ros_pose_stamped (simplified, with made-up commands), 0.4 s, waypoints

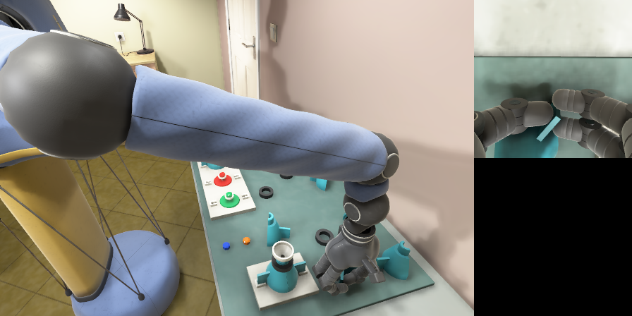R 819 -633 36, 1 0 -100, -100 -4 -1, 0, tips 0 -12 159, 15 9 159, -15 10 160. Base. Camera 551 -953 668, 9 81 -58, 99 -16 -6
pose: {position: {x: 0.8190, y: -0.6327, z: 0.0357}, orientation: {x: -0.721, y: 0.693, z: -0.001, w: 0.002}}
gripper: {position: 0.0000}
thumb: {thumb_x: 0.0000, thumb_y: -0.0116, thumb_z: 0.1590}
index: {index_x: 0.0152, index_y: 0.0086, index_z: 0.1594}
middle: {middle_x: -0.0152, middle_y: 0.0104, middle_z: 0.1602}
base: {forward: 0.0000, left: 0.0000, turn_left: 0.000}

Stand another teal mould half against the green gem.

pose: {position: {x: 0.8186, y: -0.6325, z: 0.0505}, orientation: {x: -0.721, y: 0.693, z: -0.002, w: 0.002}}
thumb: {thumb_x: 0.0000, thumb_y: -0.0025, thumb_z: 0.1526}
index: {index_x: 0.0152, index_y: 0.0021, index_z: 0.1561}
middle: {middle_x: -0.0152, middle_y: 0.0023, middle_z: 0.1558}
